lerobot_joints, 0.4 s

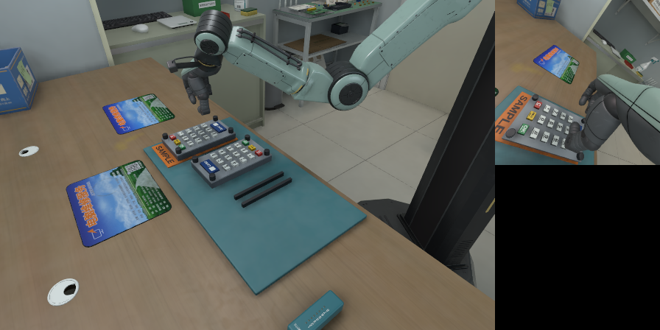R joints -2 38 83 -36 -104 56, 735 -84 114, 0 0 -100, 37 -93 0, 27, tips 22 24 128, 22 88 130, 8 52 90, -13 49 79. Torso joints 531. Base. Camera 656 705 522, -6 -78 -62, -100 9 -2
{"j1.pos": -2.3, "j2.pos": 37.9, "j3.pos": 83.4, "j4.pos": -36.0, "j5.pos": -104.0, "j6.pos": 56.2, "grip.pos": 23, "thumb_x.pos": 21.7, "thumb_y.pos": 24.2, "thumb_z.pos": 128.5, "index_x.pos": 22.2, "index_y.pos": 88.2, "index_z.pos": 130.5, "middle_x.pos": 8.2, "middle_y.pos": 52.4, "middle_z.pos": 89.7, "ring_x.pos": -13.4, "ring_y.pos": 48.7, "ring_z.pos": 79.4, "t1.pos": 530.9, "forward.pos": 0.0, "left.pos": 0.0, "turn_left.pos": 0.0}

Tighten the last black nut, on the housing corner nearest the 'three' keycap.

{"done": true}
